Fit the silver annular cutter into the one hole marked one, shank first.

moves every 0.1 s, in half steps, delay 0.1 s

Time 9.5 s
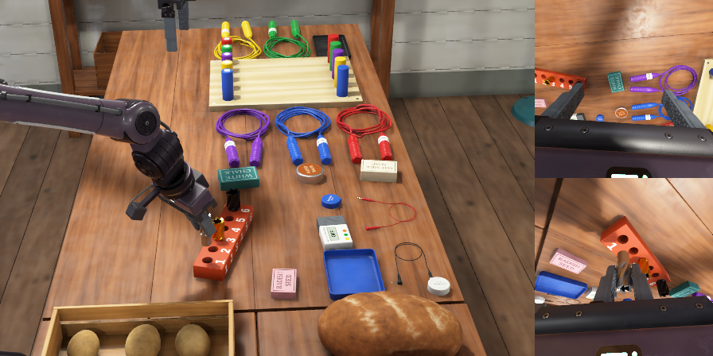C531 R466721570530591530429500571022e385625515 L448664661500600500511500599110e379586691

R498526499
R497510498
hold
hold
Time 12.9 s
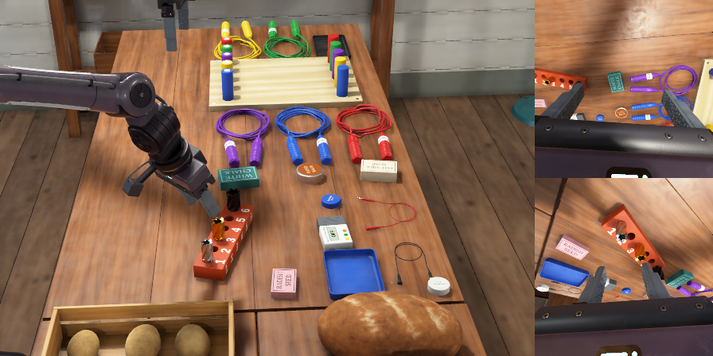C531 R466709570530590530429500571050e383618513 L448664661500600500511500599110e379586691

hold
hold
hold
L496498499
hold
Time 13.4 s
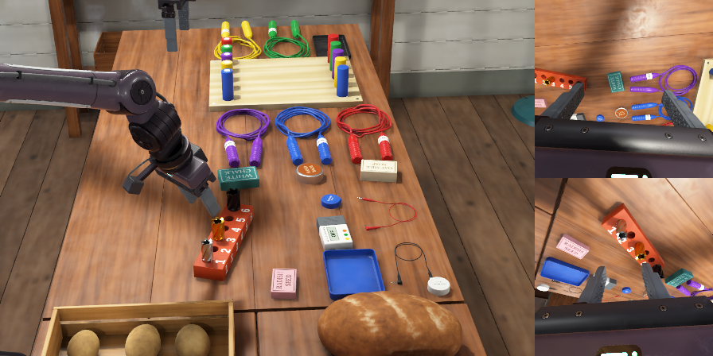C531 R466708570530591530429500571050e383618513 L448664661500600500511500599110e379586691

hold
hold
hold
hold
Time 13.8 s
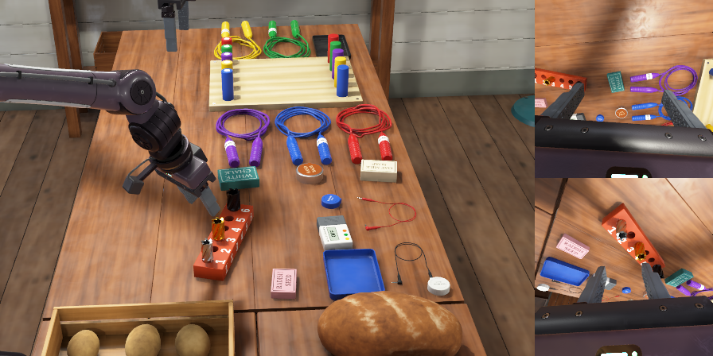C531 R466708570530591530429500571050e383618513 L448664661500600500511500599110e379586691

hold
hold
hold
